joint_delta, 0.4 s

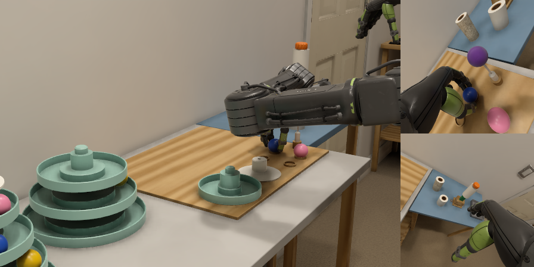R joints 95 63 -57 106 -102 97 -142, 477 -318 294, 0 0 -100, 100 0 0, 96, tips 15 -12 123, 21 106 124, 4 106 125, -13 107 122, -28 104 102. L joints 75 22 -83 95 44 -74 63, 544 12 33, -1 0 -100, -98 21 1, 34, tips 15 -21 124, 24 -71 125, 6 -70 125, -10 -40 66, -22 -39 60. Torso joints 318. Base. Camera -483 1141 543, 73 -62 -30, -65 -76 1

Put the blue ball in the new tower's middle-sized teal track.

R500500500500500500500500 L509519509518514492491483t501487498i500505499m500505498r500500497l501500497 B500500500
